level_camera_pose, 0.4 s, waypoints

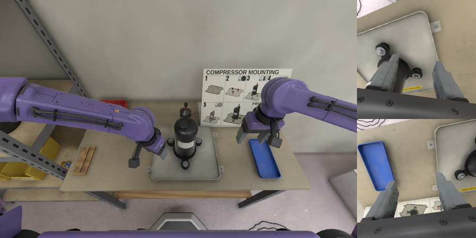R 252 455 267, 0 100 0, -100 0 -1, 66. L -85 529 253, 11 99 7, -87 6 49, 59. Base. Head 0 52. Camera 666, 0 79 62, 100 0 0
R563614317500600500400500499066 L479632313511599507413506549059 B500500500 E500500

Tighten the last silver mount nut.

L459618315503600502401502511066 E501499
